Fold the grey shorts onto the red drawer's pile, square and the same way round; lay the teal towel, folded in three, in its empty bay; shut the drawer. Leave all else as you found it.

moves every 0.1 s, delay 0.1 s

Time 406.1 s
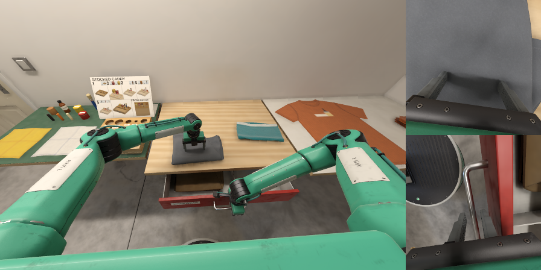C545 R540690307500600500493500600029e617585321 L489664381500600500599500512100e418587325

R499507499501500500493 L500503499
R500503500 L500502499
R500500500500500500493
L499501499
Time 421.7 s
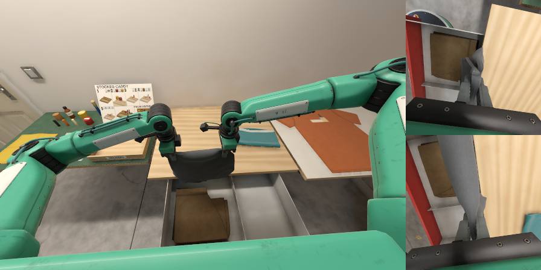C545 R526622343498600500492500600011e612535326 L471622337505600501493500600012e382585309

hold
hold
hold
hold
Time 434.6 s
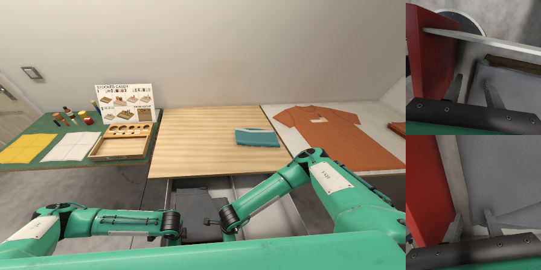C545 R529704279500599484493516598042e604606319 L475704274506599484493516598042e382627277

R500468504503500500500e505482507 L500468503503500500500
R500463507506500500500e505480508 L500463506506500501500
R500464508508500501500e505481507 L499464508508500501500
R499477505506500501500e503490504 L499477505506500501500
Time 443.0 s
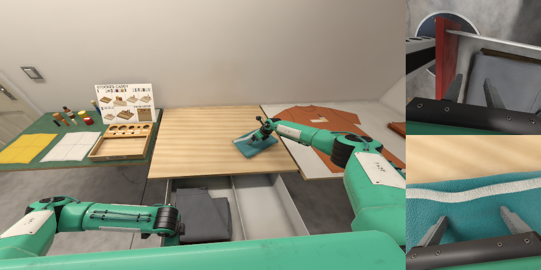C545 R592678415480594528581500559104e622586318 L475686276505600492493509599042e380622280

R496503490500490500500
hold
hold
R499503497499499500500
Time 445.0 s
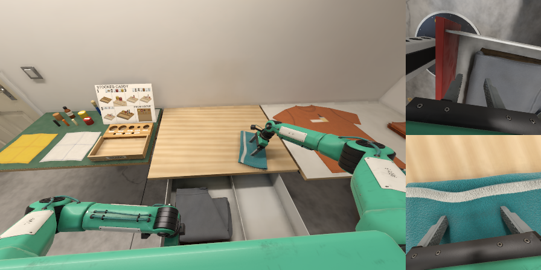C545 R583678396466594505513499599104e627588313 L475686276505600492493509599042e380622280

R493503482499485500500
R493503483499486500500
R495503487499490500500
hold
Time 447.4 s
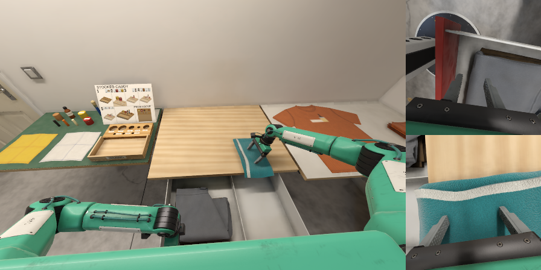C545 R580675379469595495484500599100e636583306 L475687276505600491493509599042e380622280

R504489476511504490497
R504496476513504492500
R504497477514504493497
R504497477514504493500
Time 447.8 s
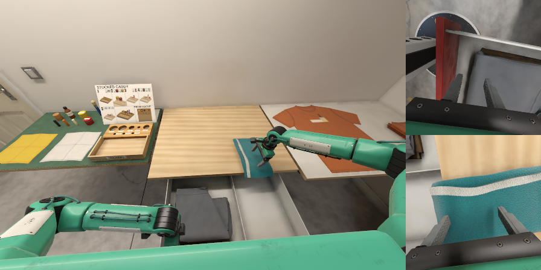C545 R582669369484598510489488599095e644576298 L475687276505600491493509599042e380622280

R504498477513504493500
R503498477514504493500
R503498479515503495495
R502501480515502498500
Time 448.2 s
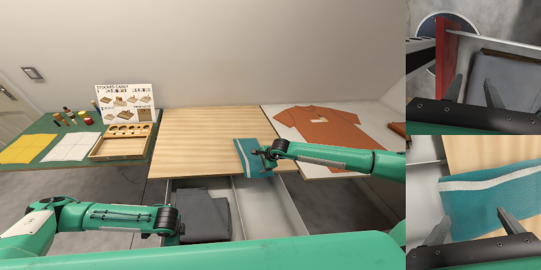C545 R583668360495595531493469595092e650575290 L475687276505600491493509599042e380622280

R502502481515501500500
R501503485512500501500
R500502490509500501500
R498502493507500500500
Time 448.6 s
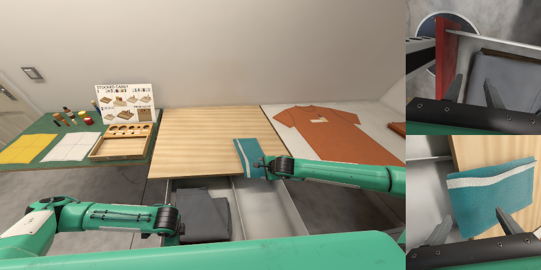C545 R584669352496587549494451587087e654577281 L475687276505600492493509599042e380622281

R496503492506499501497e502515486
R499502492506500501500e504522476
R503501493504501500500e503519479
hold
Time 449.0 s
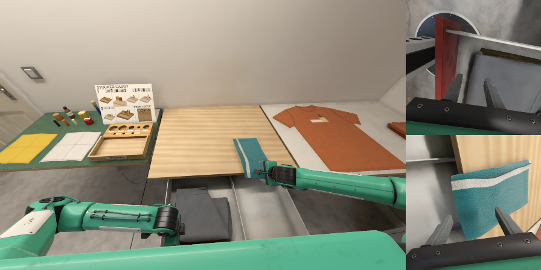C545 R584670349495582557494443582084e656582274 L475687276505600491493509599042e380622280

hold
R499499500 L499500500
hold
hold
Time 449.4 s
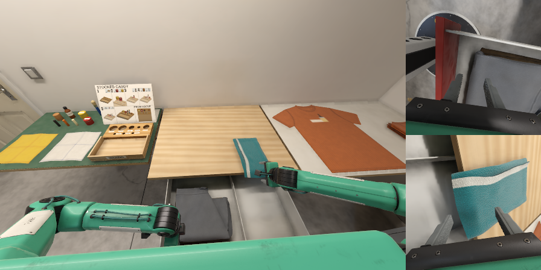C545 R584670349496581558495442581084e656584272 L475686276505600491493509599042e380622281

hold
hold
hold
R499500499
hold
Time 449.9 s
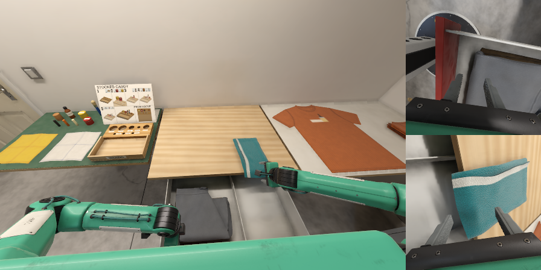C545 R584670349496581558495442581084e656584272 L475686276505600491493509599042e380622281

hold
hold
R498510505500499500503e495521493
R498521510e491539486
R500528511500500500506e488543487
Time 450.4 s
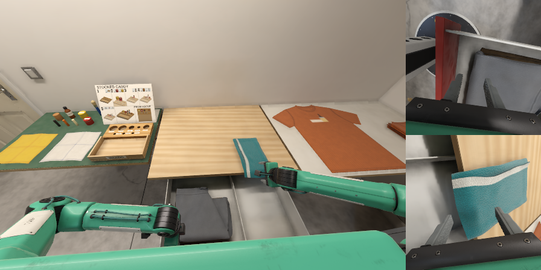C545 R584672350495581558494441581087e656587271 L475687276505600492493509599042e380622281

R500526514e487534496
R498520517501501499497
R498510518
R498499514500500500493
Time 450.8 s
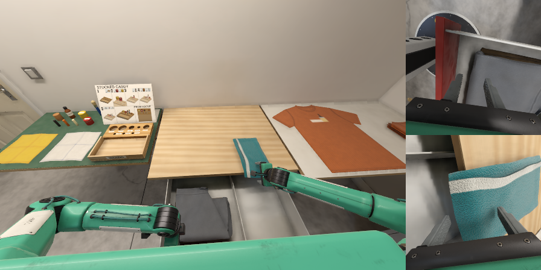C545 R584683356496581558494442581090e650601268 L475686276505600492493509599042e380622281

R499491505
R500488498500500500493
R500488496
R499490496501500500493
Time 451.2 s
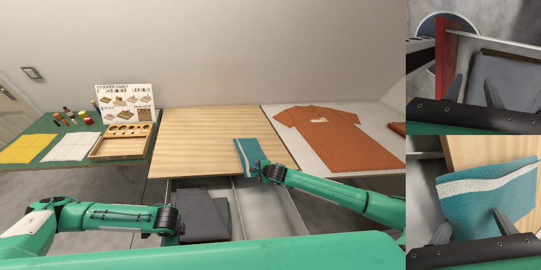C545 R584681359496581558494442581076e650601270 L475687276505600491493509599042e380622280

R500492496
R500493496500500500493
R500494497
R499496499500500500493
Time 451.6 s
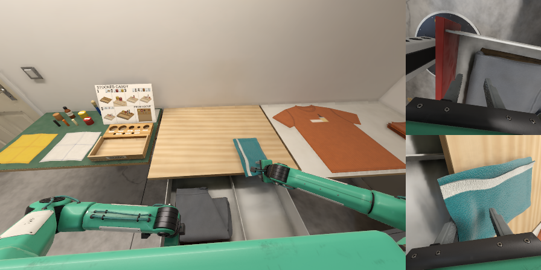C545 R584678358496581559494441581062e651599269 L475687276505600491493509599042e380622281

R499498501
R499500503500500500493
hold
R499500501500500500493
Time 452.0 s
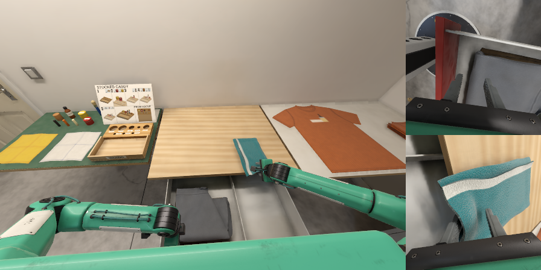C545 R584677359496581558494441581048e651599269 L475687276505600491493509599042e380622281

R499500500
R499501499500500500493
R500501497
R500501496500500500493
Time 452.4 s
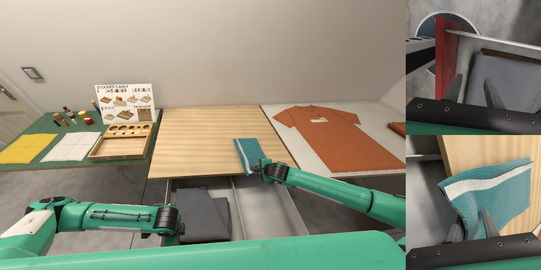C545 R583678359495581558494442581034e651600270 L475686276505600492493509599042e380622281

hold
R499499499500500500493
hold
R499499499501500500493
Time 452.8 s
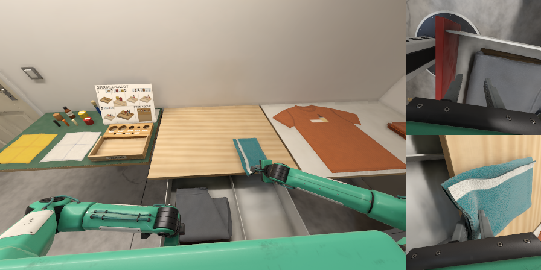C545 R584678359495581558494442581020e651600269 L475686276505600492493509599042e380622281

hold
R500499499500500499495
hold
R499499499500500500497
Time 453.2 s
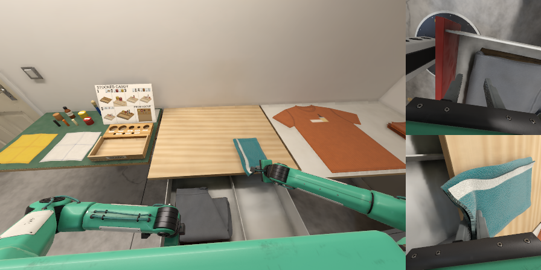C545 R584678359496581559494441581011e651600269 L475686276505600492493509599042e380622281

hold
R500499499500500500497
hold
R500499499500500500497
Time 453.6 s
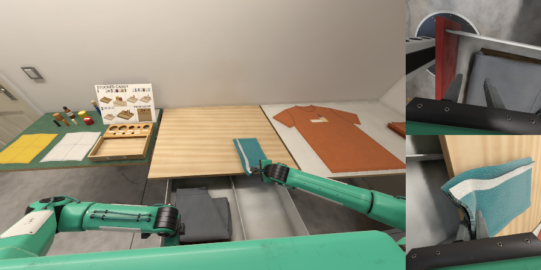C545 R583678359496581559494441581010e651600269 L475687276505600491493509599042e380622281

hold
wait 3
R499486498497500500500
R499473496494500499500
R500465495493500499500
